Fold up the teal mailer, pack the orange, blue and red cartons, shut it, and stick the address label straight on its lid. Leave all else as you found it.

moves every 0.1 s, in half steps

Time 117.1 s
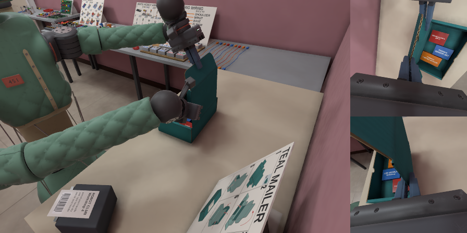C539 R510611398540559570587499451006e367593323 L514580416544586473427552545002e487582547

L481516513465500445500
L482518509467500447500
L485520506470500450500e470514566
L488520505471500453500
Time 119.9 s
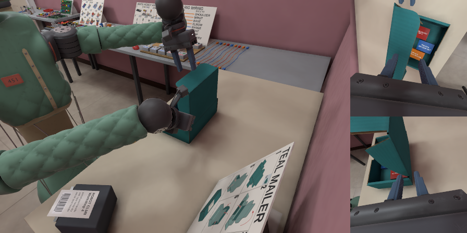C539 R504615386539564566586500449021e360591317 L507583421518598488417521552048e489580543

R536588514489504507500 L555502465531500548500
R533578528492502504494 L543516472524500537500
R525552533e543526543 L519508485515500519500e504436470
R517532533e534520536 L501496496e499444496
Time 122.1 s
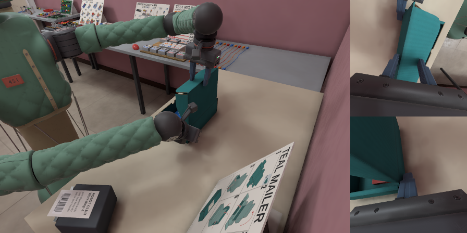C539 R510635394541570559582500443000e366596323 L515593416490599507419488557043e491569531

L476514515
L466522521
L468520521
L470524520500500500505
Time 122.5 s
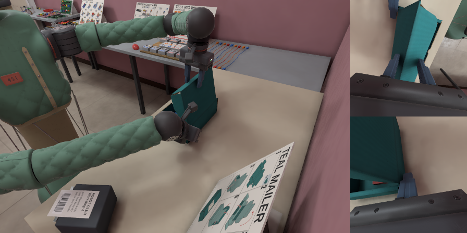C539 R510635394541570559582500443000e366595323 L509597420490599506419488557042e490570537

L471528518
L474532517502498501509
L476534515
L477534513500500500503
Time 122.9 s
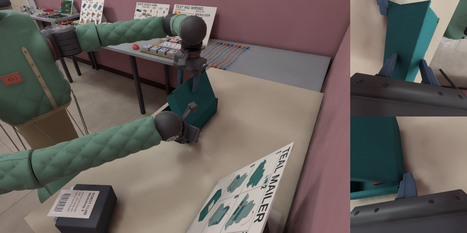C539 R510635393541570559582500443000e366595323 L504604423490599507418488557054e489573542

L479534512496500494500
L481534513489500488497
L481534513485500481500
L482532511483500475500
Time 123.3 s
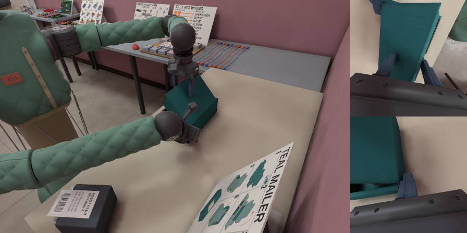C539 R510635394541570559582500443000e366595323 L500610426499600500418500558060e487575550

L484532510483500475500
L487528506485500481500
L490526505487500483506
L491526503487500483500
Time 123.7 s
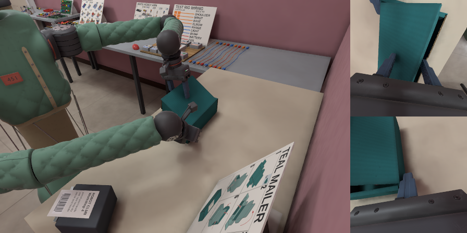C539 R510635393541570559582500443000e366595323 L497616428517598487420521556059e483577559

L492524504488498484500
L495520503492498487500
L497516501493500489500
L497514501492500491500
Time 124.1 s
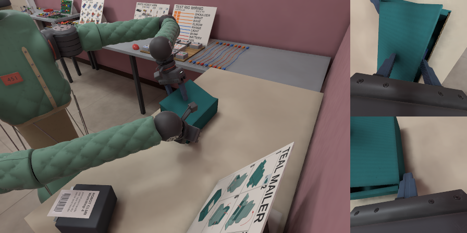C539 R510635393541570559582500443000e366595323 L496620428528594480423535554059e480579565

L498510499
hold
L499500497
hold
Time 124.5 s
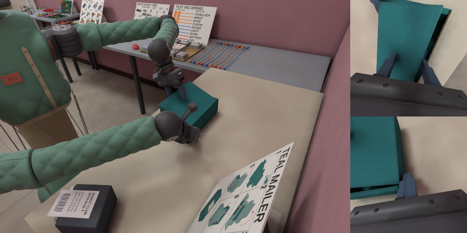C539 R510635393541570559582500443000e366595323 L496622429530593478424537554058e480579566

R496492499 L498500499501500503510
R487472483 L492498504508502513500
R472448464 L486494510517506525514
R457430446499500497500e465474465 L484494512520504528500
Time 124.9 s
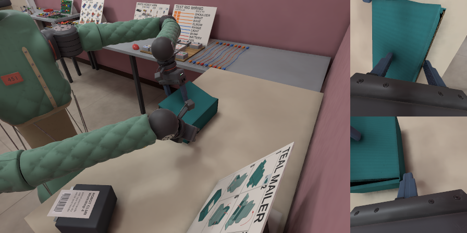C539 R506628388541570559582499443000e363593320 L495621430519597485422524558072e481579564

R443424442497500495510e451474457 L482498511521502526511
R424438442495498488506e433486447 L482502511518500523500
R410462448493498483509e416498441 L484506512513500517500
R397474450490498480500e395500434 L489512509510500514500
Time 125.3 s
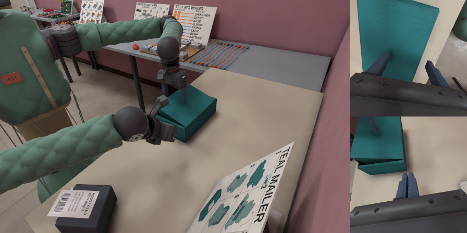C539 R489617375548568556582488443006e346587306 L491623432504600496420505560084e483578560

R388482455487498477510e386506438 L492516504509500511500
R386488457487498475500e381512445 L495518503506500508500
R386486457487496475505 L497516501
R386488455485496476500 L497514501
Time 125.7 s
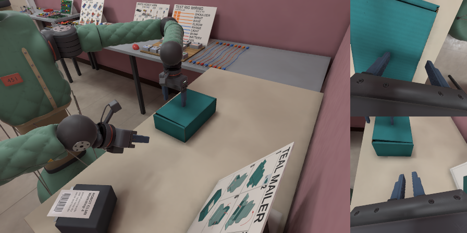C539 R465614365560563550578467447017e318587292 L491627433499600499420500560083e483580559

R386488455485498476505e376512468 L499510502
R385488454485498476500e370508474 L500504500
R385488454482498477504e368506480
R384490456482500477500e365508488 L498500499
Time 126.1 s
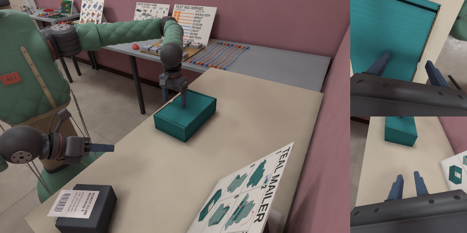C539 R440612355571557542571447453026e288588286 L491628433500600499420500560084e483580559

R384486456482500477505e363504495
R388486455481500479500
R391492452480500479505
R405508448475502473500
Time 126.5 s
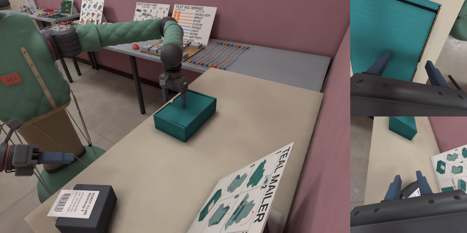C539 R416610344581549533559429462036e256588286 L491628433499600499420500560084e483581559

R424524442470504469500
R450542440464504469500
R471552440462506469500
R482554446464508469500e458546520
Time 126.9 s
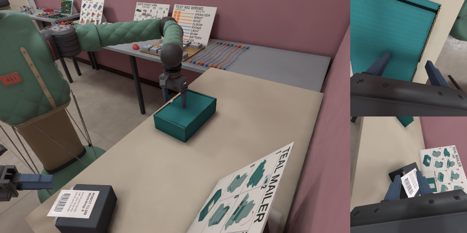C539 R407620331592535518539409482036e235594291 L491628433499600499420500560083e483581559

R483550448465508472500e466548521
R484542457469508477500e475550519
R491524476483504488500e490538511
R496506494495502496500e501516503
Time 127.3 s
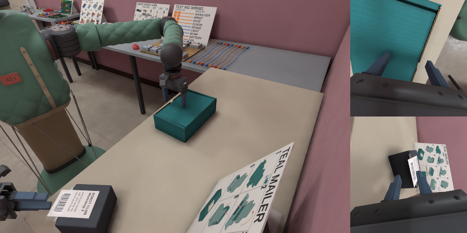C539 R404628323596525509526403498036e228603295 L491628433500600500420500560084e483581559

Re507504498
R499496502
R502496501 L497492501
R513492500 L500470500
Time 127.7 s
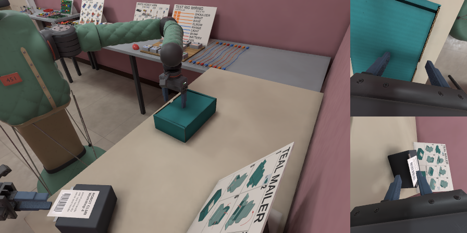C539 R405627323596525509526403497036e228603295 L491627433499600500420500560084e483581559

R523488499 L509446499
R528488499 L525432495
R524490497 L542432493500500500472
R517492499 L563440489500502500500e514482464
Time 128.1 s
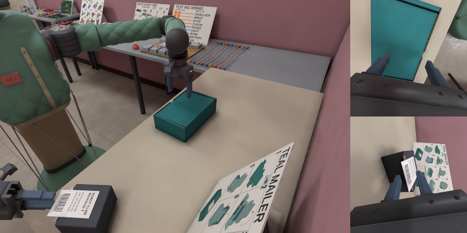C539 R411626323596525509526403498036e234604293 L498613431499600499420500560083e484578556

R510494501500500500464 L574450486500502500460
L571462487501502498460
R498498499 L556472491501502498476
L529482495
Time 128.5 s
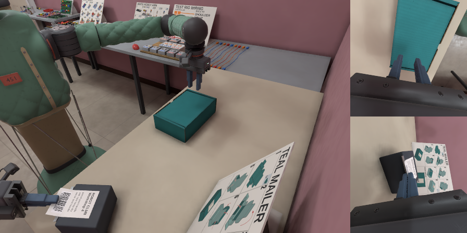C539 R412626323596526509526403498000e235604293 L513606429499600500421499562028e486575551

hold
hold
hold
hold
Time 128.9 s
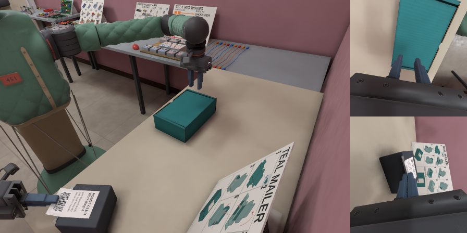C539 R412625323596525509526403498000e235604293 L513606429499600500421500562028e486575550

hold
hold
hold
R498498499
R498500499
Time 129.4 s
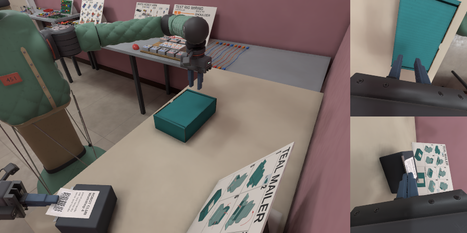C539 R412626323596525509526403498000e235603293 L513606429500600500421500562028e486575550

hold
hold
R498488499
R500474500500500500500
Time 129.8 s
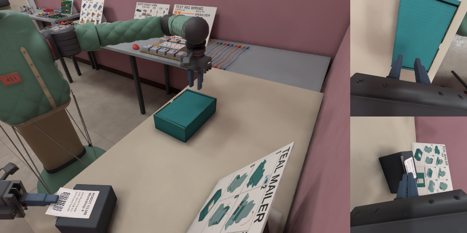C539 R412624323596525509526403497000e235603293 L513606429499600500421500562028e486575550

R503458499
R504446501
R508438507
R514436515500502500500
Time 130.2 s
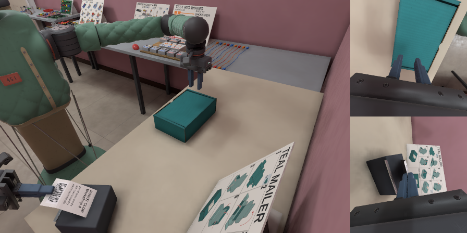C539 R414613323596525509526403498000e237597291 L513606429500600500421500562028e486575550

R530444537500506500500
R547456562500510500500
R562476581500512500500
R570490596500514500500
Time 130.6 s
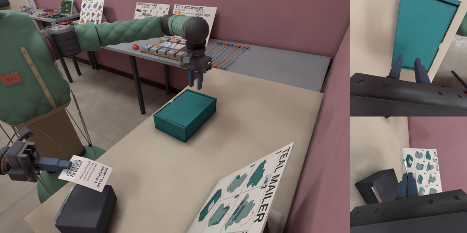C539 R425605338597526502526404496000e253604289 L513606429499600500421500561028e486575550

R574498604500516500500
R574498604498518499500
R571496599498516499500
R570498601500516500500e661552535
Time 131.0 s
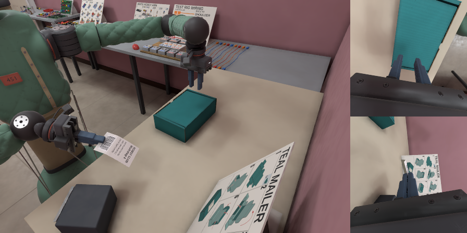C539 R442606360596526490526404493000e286620292 L513606429499600500421500562028e486575550

R572498603500516500500e664546547
R572496601500516500500e660540556
R572498601501516498500e657534568
R568498600501516498500
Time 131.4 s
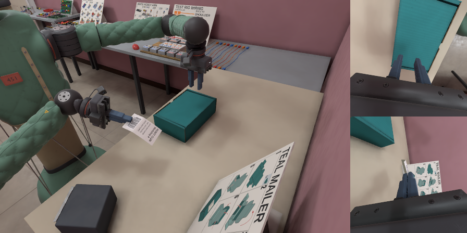C539 R458606383594526478524404489000e321628305 L513606429499600500421500562028e486575550

R570496603500516500500
R570496601498516499500
R570496601498516499500e627506594
R570498601500516500500e621500600
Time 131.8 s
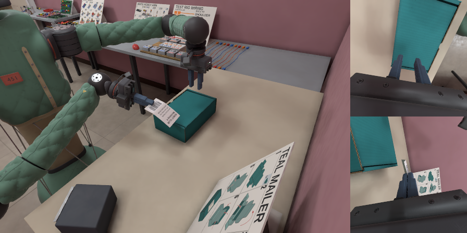C539 R475606405591526467523404487000e352631324 L513606429499600500421500562028e486575550

R570496601501516498500e613500606
R567500599501514498500e602498607
R558504586500512500500
R544510565500510500500
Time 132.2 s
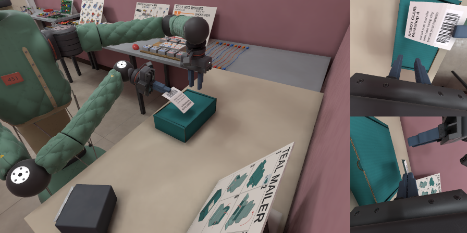C539 R489607426587526458521403485000e373630347 L513606429499600500421500562028e487575550

R529518541501506498500
R513522517501504498500
R503512503
hold
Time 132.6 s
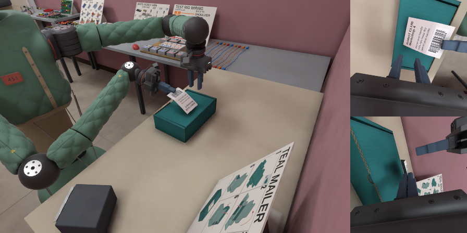C539 R492611430586525455520403484000e377632354 L513606429500600500421500562028e487575550

hold
R497514501
R500530500 L494500498
R498536499499500502500 L478522482
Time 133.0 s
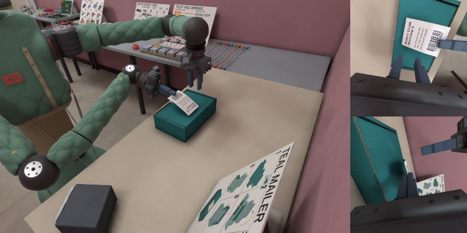C539 R492615430586525455520403484000e377634354 L512607428500600500421500561028e487575550

R496536499503500505500 L460544468
R496534501508500509500e494516506 L453562464
R495526503512500514500 L458568467
R495518503515500519500 L475556481
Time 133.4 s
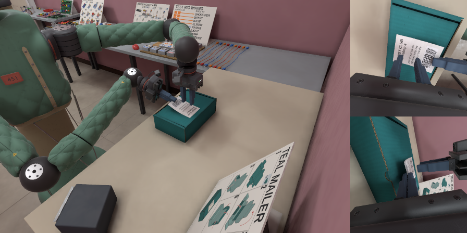C539 R492623430583536457529407478000e375637355 L504621421500600500421500562028e488579546

R495514503517500520500 L487548494
R497506501514500515500 L496532499e501508498
R498500499509498511500 L496522499
L496510499
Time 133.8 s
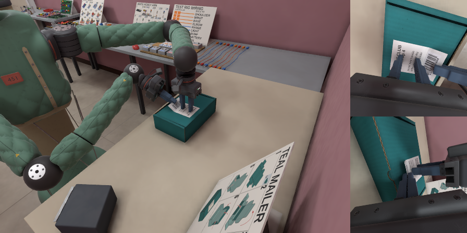C539 R492624430579548461539413470000e375639358 L503627421500600499421500561028e488581546

R498498499503500503500
hold
R497500501500500500500
hold
